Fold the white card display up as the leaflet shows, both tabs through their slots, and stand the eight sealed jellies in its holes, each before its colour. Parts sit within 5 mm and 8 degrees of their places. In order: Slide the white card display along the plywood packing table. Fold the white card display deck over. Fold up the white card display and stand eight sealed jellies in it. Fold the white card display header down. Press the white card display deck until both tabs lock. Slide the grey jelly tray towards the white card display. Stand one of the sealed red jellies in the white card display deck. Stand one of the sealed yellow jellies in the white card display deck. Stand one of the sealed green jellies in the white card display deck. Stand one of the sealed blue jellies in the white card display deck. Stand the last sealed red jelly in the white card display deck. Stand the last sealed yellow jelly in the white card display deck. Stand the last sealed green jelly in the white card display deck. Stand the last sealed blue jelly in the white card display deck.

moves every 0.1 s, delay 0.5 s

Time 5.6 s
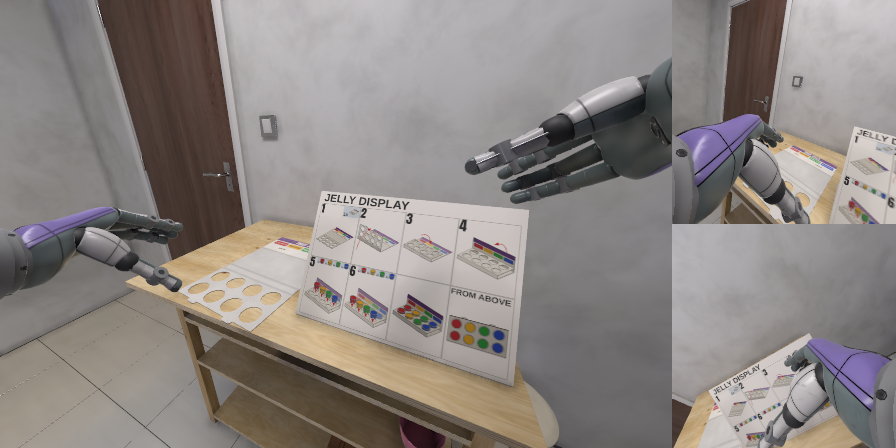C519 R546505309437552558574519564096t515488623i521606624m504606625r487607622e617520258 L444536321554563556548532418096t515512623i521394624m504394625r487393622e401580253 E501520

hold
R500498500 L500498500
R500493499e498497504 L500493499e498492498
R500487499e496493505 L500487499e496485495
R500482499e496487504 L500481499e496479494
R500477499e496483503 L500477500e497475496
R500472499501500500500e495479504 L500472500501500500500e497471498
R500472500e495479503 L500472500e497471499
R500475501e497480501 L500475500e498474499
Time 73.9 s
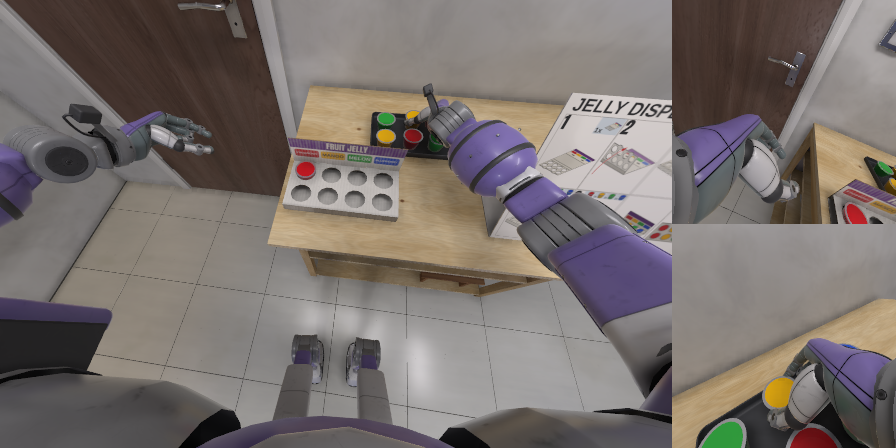C564 R563614393458572555579500561029t515516624i515576625m506544565r490541557e586570280 L433589344576561522534492406022t515479624i515427625m507457574r490459566e379533245 E503565

R490460492e514490498
R479467482500501500500e511496496
R468473473e507503493
R461479467500502500500e500508493
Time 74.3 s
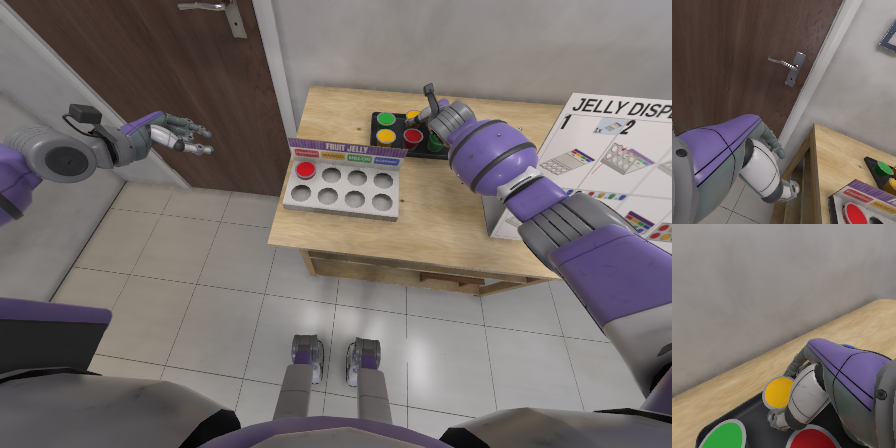C564 R563611393458572555580500561029t515516624i515576625m506544563r490542556e587569280 L433589344576561522534492406022t515479624i515427625m507457574r490459566e379533245 E503565

R457481465499502500500e495509495
R457481465499502500500e491509499
R456483464500502500500e488509501
R455483463500502500500
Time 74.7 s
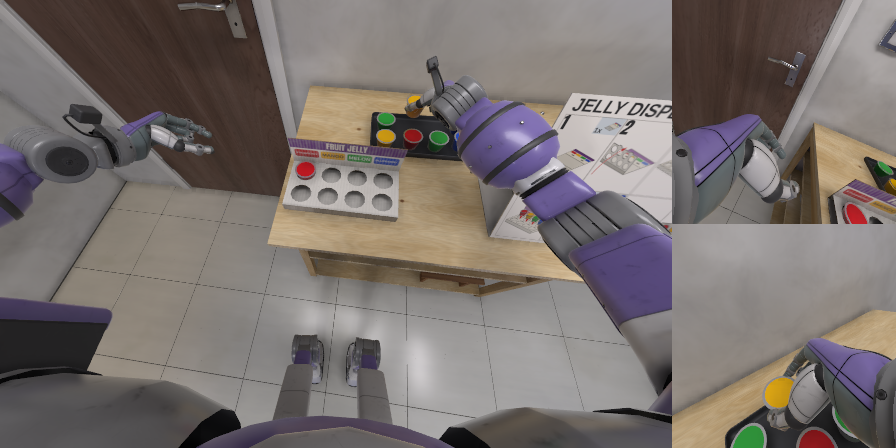C564 R556597387459572556580500560030t515516624i515576625m506545563r490543555e591567278 L433589344576561522534492406022t515479624i515427625m507457574r490459566e379533245 E503565

R455484462500502500500
R456489463499502500500
R454493462500502500500e470511505
R454497463500502500500e468511505
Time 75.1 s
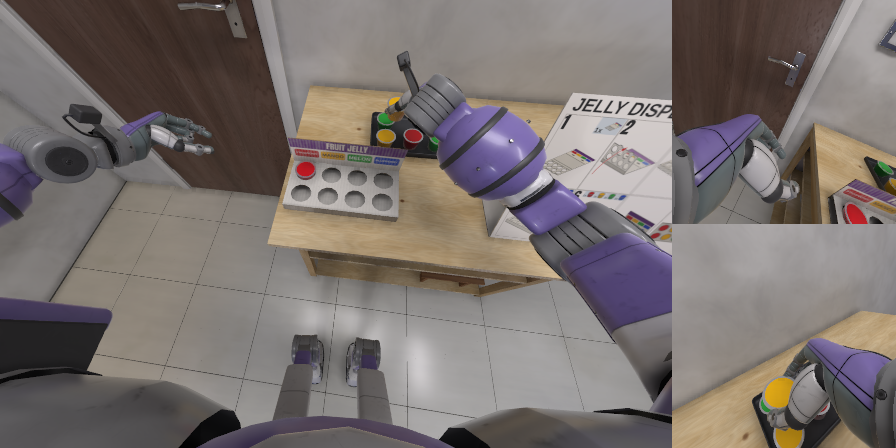C564 R539589372461572557582500557030t515516624i515576625m506545563r490543555e588571277 L433589344576561522534492406022t515479624i515427625m507457574r490459566e379533245 E503565

R455502463500502500500e465511503
R459507466499502500500e466512499
R468518474500502501500e474513494
R478532482e485514488
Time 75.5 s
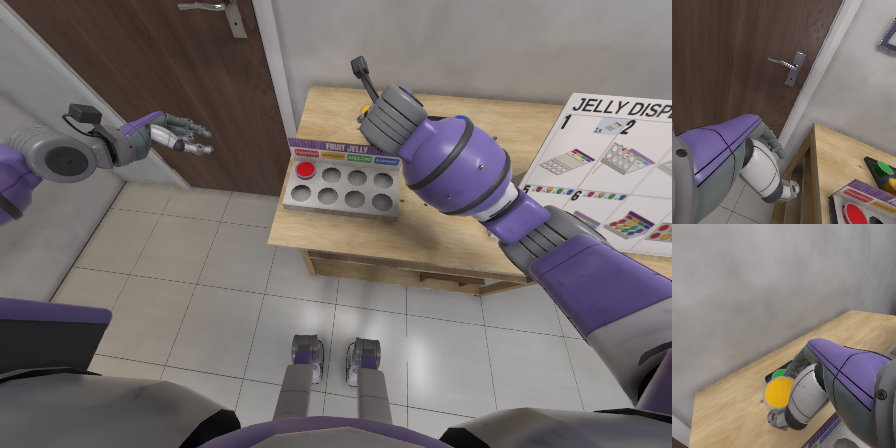C564 R521584356462572559584500554030t515516624i515576625m506545563r490543555e578576279 L433589344576561522534492406022t515479624i515427625m507457574r490459566e379533245 E503565

R490540492e496513486
R497541499e501510486
R501531504e503506491
R501520505
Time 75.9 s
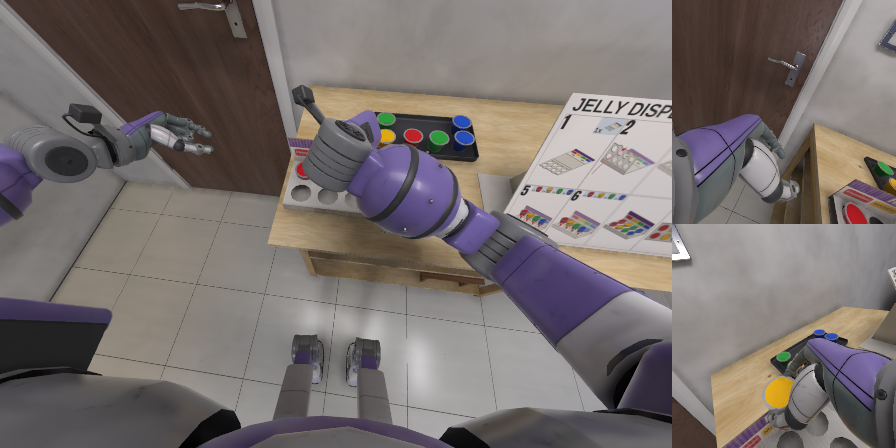C564 R504587343464572560586500552030t515516624i515576625m506545563r490543555e566581278 L433589344576561522534492406022t515479624i515427625m507457574r490459566e379533245 E503565

R501509504
Rt500512498
hold
hold
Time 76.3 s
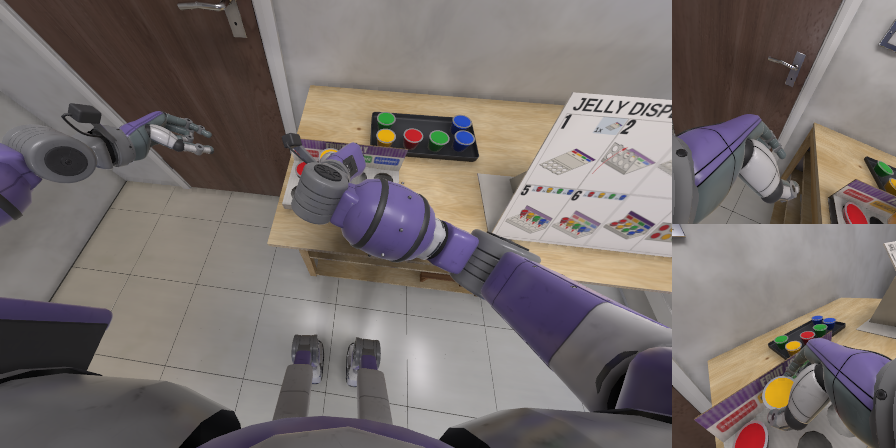C564 R502602342464571560586500551030t515516624i515576625m506545563r490543555e565585273 L433588344576561522534492406022t515479624i515427625m507457574r490459566e379533245 E503565

R499506500
R499514500
R499517500
R500517500
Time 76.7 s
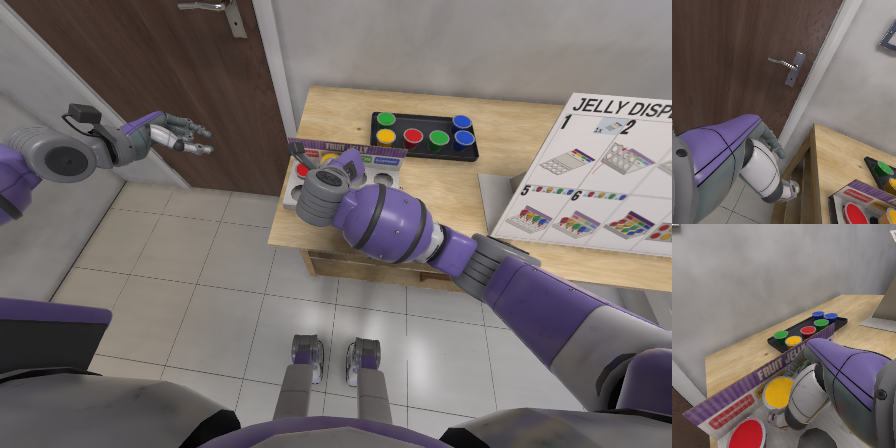C564 R502605343464571560586500552030t515516624i515576625m506545563r490543555e565585273 L433589344576561522534492406022t515479624i515427625m507457574r490459566e379533245 E503565

R500514499
R500511499t500509499i501491499e501500500
R500505500t500503500i500497500e501499502
Rt500499500i500501500
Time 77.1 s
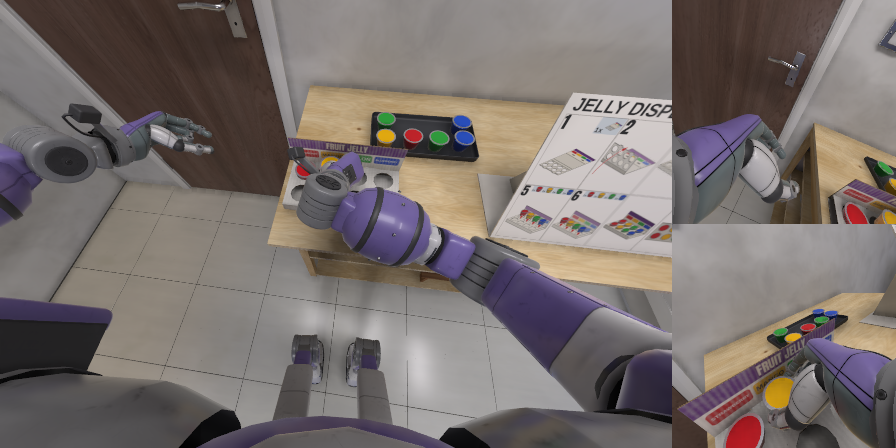C564 R502609343464571560586500552030t514516624i515576625m506545563r490543555e565586271 L433589344576561522534492406022t515479624i515427625m507457574r490459566e379533245 E503565

Rt500499500i500501500
Rt500498500i500502500
Rt500498500i500502500
Rt500495500i500505500m500500502r500499502
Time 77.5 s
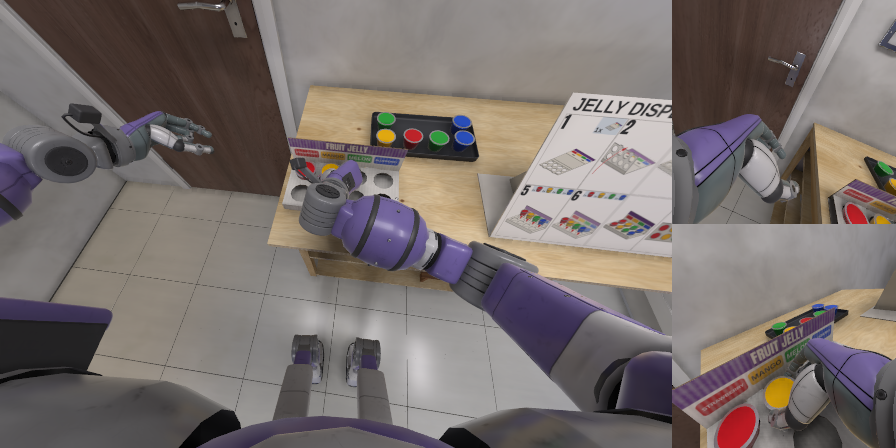C564 R501614343464571560586500552030t514516624i515577625m506545563r490543555e565587270 L433588344576561522534492406022t515479624i515427625m507457574r490459566e379533245 E503565

Rt501495500m500499506r500499505
Rt501497500m500498507r500498507
Rt501500500m500499507r500498507
Rm500500506r500499505
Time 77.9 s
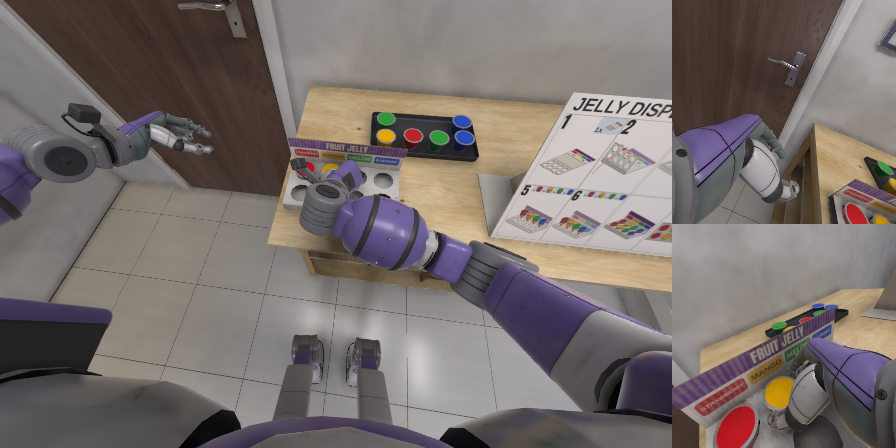C564 R501614343464571560586500552034t514513624i515579626m506545563r490543555e565587270 L433588344576561522534492406022t515479624i515427625m507457574r490459566e379533245 E503565

R500499500
R500498500t500498500i501503500r500500502
R500498500t500497500
Rm500500501
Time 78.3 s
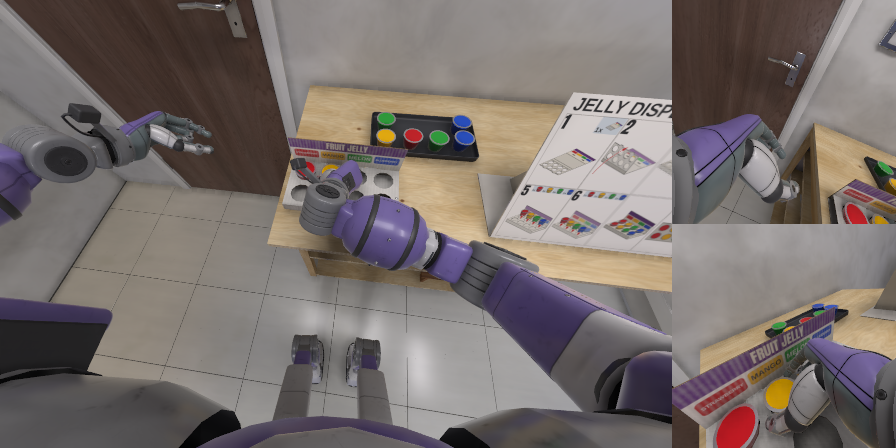C564 R501613343464571560586500552039t515509624i515583626m506543570r490541562e565587270 L433588344576561522534492406022t515479624i515427625m507457574r490459566e379533245 E503565

Ri500501500
hold
hold
hold
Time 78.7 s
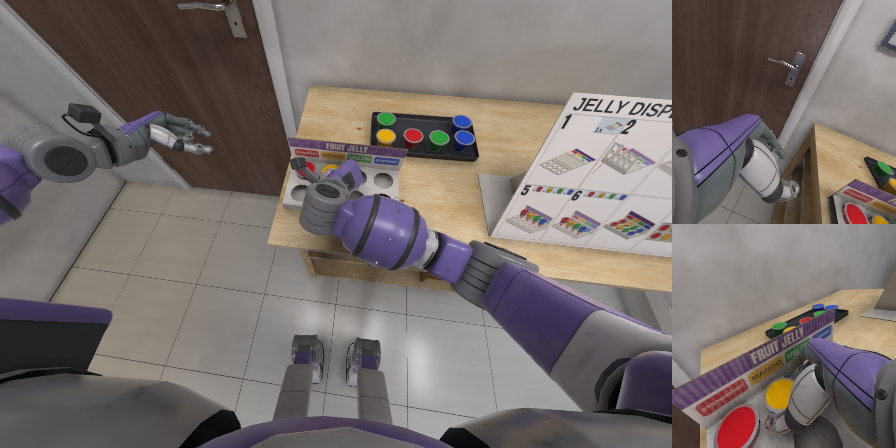C564 R501613343464571560586500552041t515509624i515585626m506543574r490540566e565587270 L433588344576561522534492406022t515479624i515427625m507457574r490459566e379533245 E503565

R502484497
R506470493
R518466490499500499500e517493503
R531474488498499498500e529492499
R544485490498499498500e542491491
R554495492497498498500e551489484
R558499493497498498500e555485479
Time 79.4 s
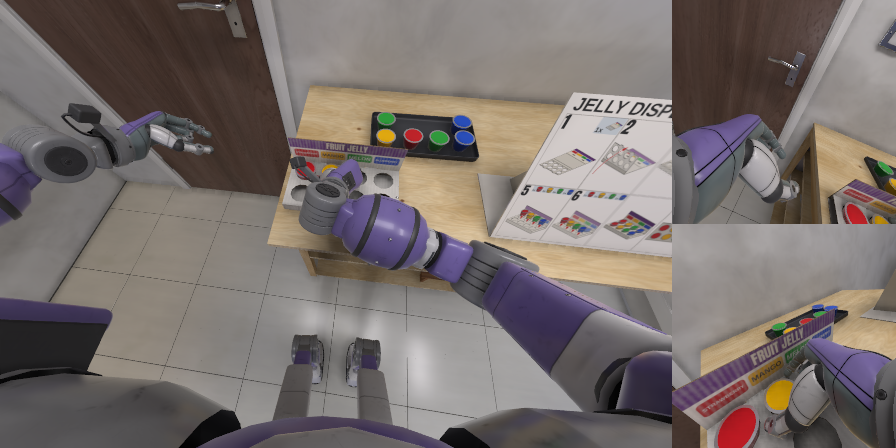C564 R502609342464571560586500552043t515507624i515586626m506543574r490540566e566586271 L433588344576561522534492406022t515479624i515427625m507457574r490459566e379533245 E503565

R559500493497498498500e554481476
R559499493497498498500e552476474
R557500495496498498500e549472474
R552499502497498498500e540470479
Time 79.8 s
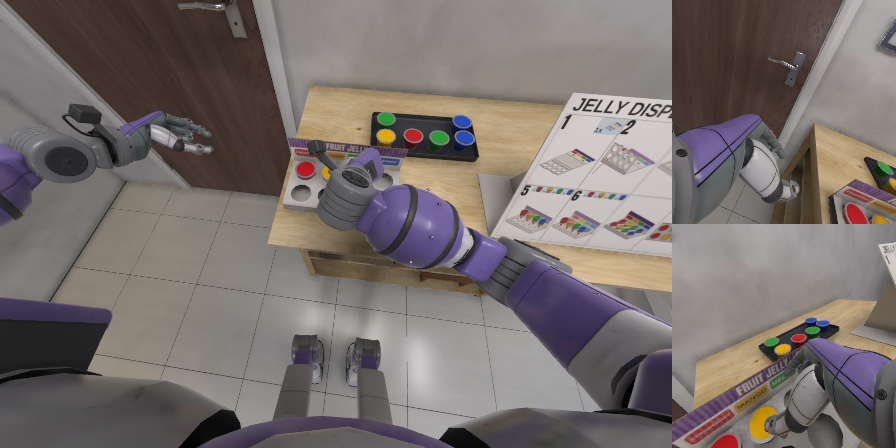C564 R516600337465574558585500553043t515507624i515586626m506543574r490540566e582582268 L434589344576561522534492406022t515479624i515427625m507457574r490459566e379533245 E503565

R547500509497498498500e532471484
R542500519497499498500e522475492
R536499527497499498500
R533499534498498498500
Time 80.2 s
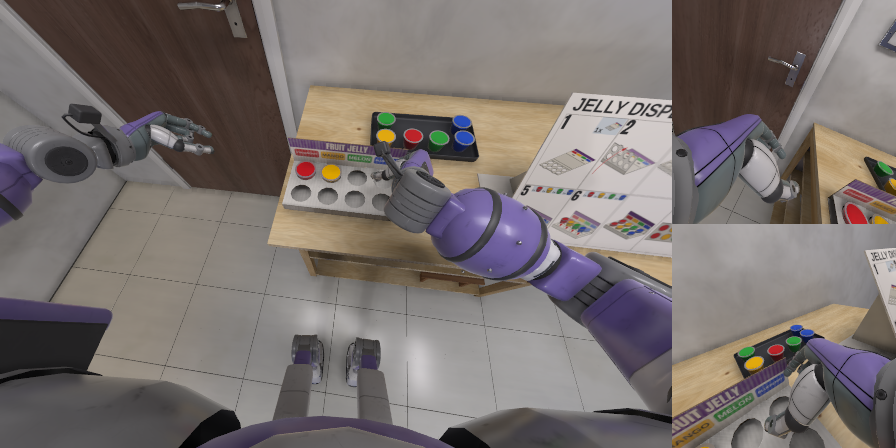C564 R541600334465577553583500556043t515507624i515586626m506543574r490540566e604573257 L433589344576561522534492406022t515479624i515427625m507457574r490459566e379533245 E503565

R531500536498498498500
R530499538498499498500
R530499539497499498500
R529500538497499498500e496492518
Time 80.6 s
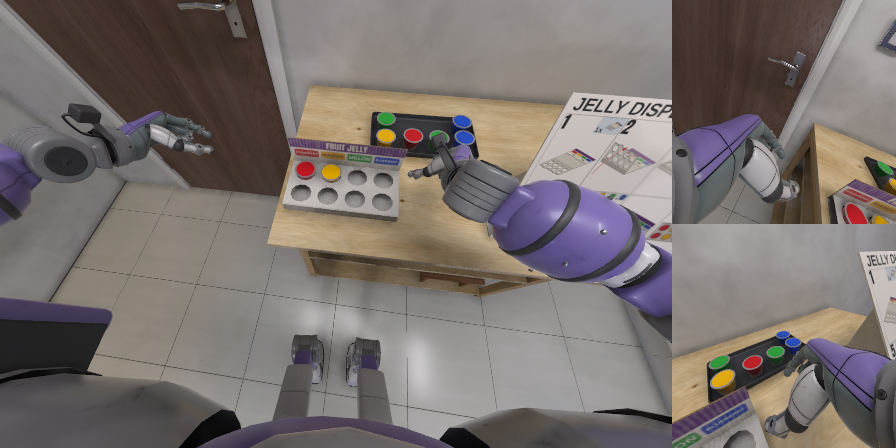C564 R560600339466580549582500557043t515507624i515586626m506543574r490540566e614563254 L433588344576561522534492406022t515479624i515427625m507457574r490459566e379533245 E503565

R527500535498499498500
R518499522499499499500
R506499508
hold
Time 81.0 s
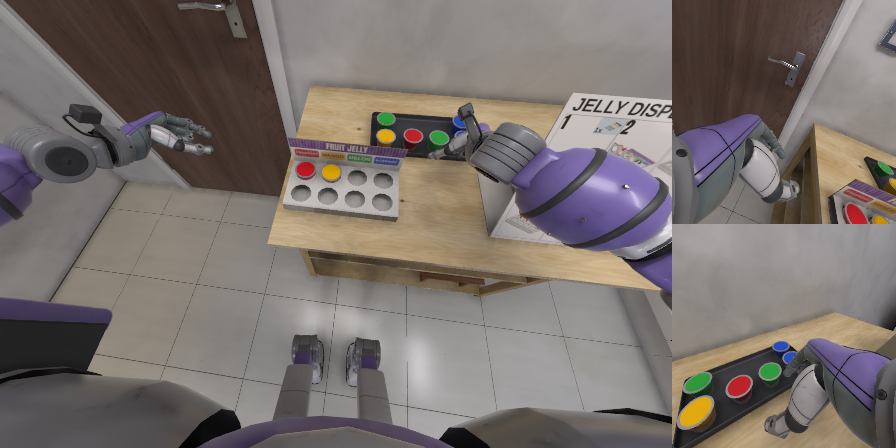C564 R573600354467583545580500559043t515507624i515586626m506543574r490540566e614560258 L433589344576561522534492406022t515479624i515427625m507457574r490459566e379533245 E503565

R499500500
hold
R500501500
hold
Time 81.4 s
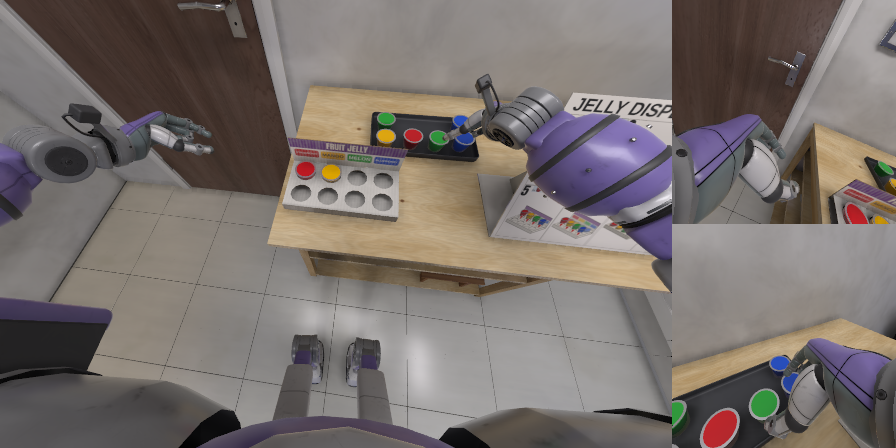C564 R582600366467585542579501561043t515507624i515586626m506543574r490540566e613557263 L433589344576561522534492406022t515479624i515427625m507457574r490459566e379533245 E503565

R500502500
hold
hold
hold
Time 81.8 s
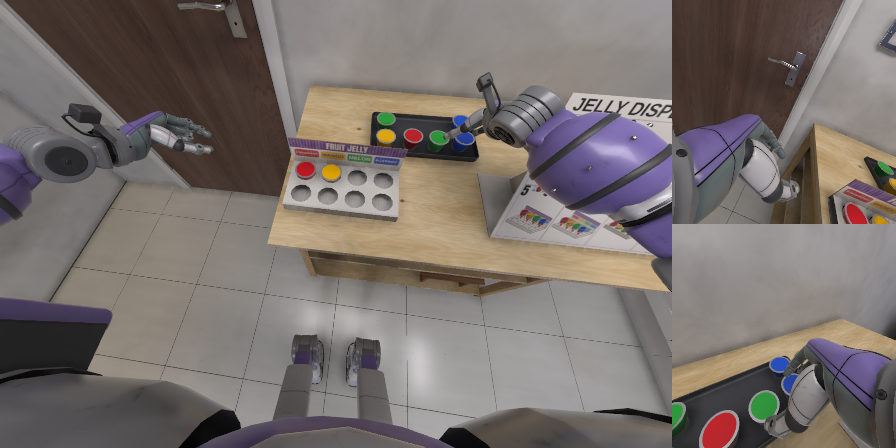C564 R582600366467585542579500561043t515507624i515586626m506543574r490540566e612557263 L433589344576561522534492406022t515479624i515427625m507457574r490459566e379533245 E503565

R493512508
R488524515
R487528516
R492523511
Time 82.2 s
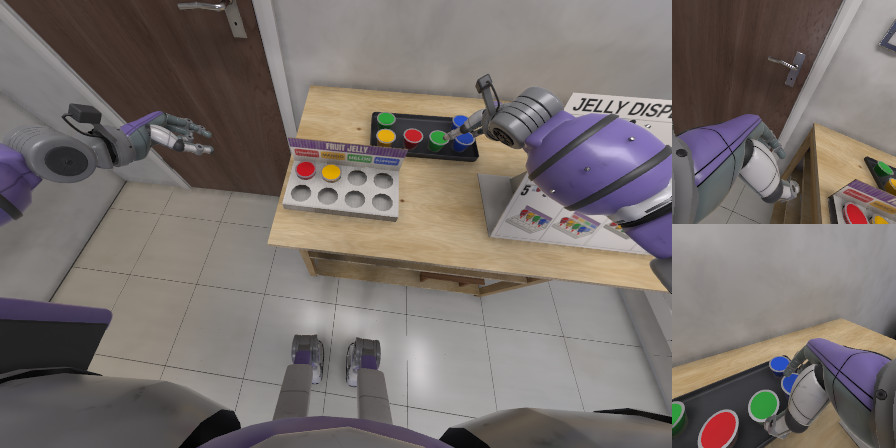C564 R582600366468585542580500561043t515507624i515586626m506543574r490540566e612558263 L433589344576561522534492406022t515479624i515427625m507457574r490459566e379533245 E503565

R495518505
R498515502
R499509501
hold
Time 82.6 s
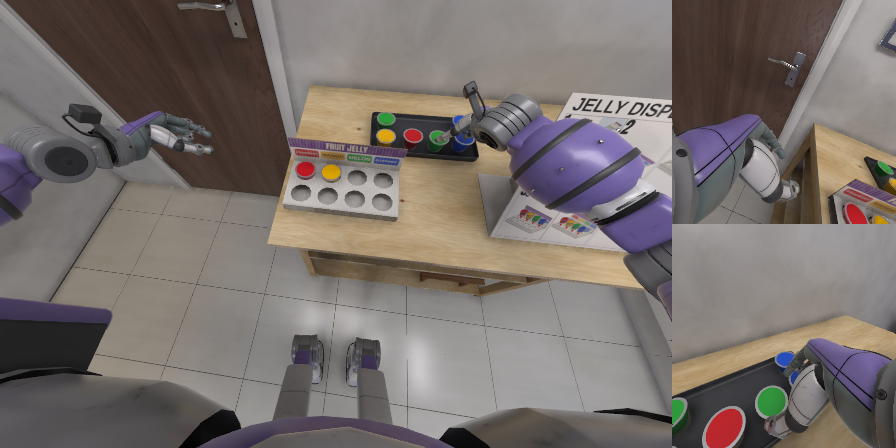C564 R578607370467585542579501561043t515507624i515586626m506543574r490540566e607562267 L433589344576561522534492406022t515479624i515427625m507457574r490459566e379533245 E503565

hold
R500500500t500504500i500498500
Rt500509500i500492500
Rt500513500i500489500
